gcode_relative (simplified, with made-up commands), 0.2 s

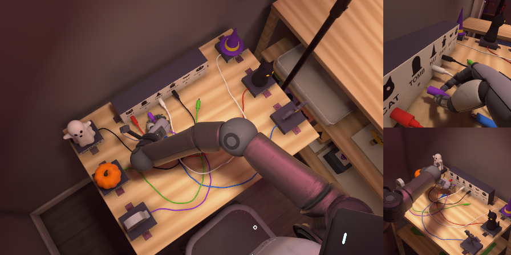R 600 -32 35, 65 -6 -76, -9 -100 0, 3, tips 14 29 104, 13 51 105, 6 38 53, -8 36 47. Base. Camera 270 95 1064, 21 -19 -96, -63 -77 1

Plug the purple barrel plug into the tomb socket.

G91 G1 X8.3 Y-2.0 Z0.2 A0.0 B0.0 C-0.7 S0.0
